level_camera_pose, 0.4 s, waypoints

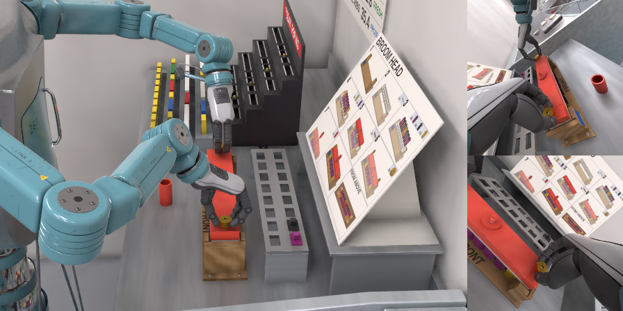R -6 775 1029, 0 100 1, 99 -1 16, 18, tips 15 31 124, 24 64 125, 6 63 125. L -22 774 1316, 0 100 0, -28 0 96, 17, tips 16 -31 125, 24 -62 125, 6 -63 125. Base. Camera 899, 1 52 85, 100 -2 0
R498694507500600501599499516018t500500500i500500500m500500500 L495694579500600500472500596017t500500500i500500500m500500500 B500500500

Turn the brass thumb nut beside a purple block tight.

R499694507500600500595500470005 L494694579500600500518500598004 B500501500
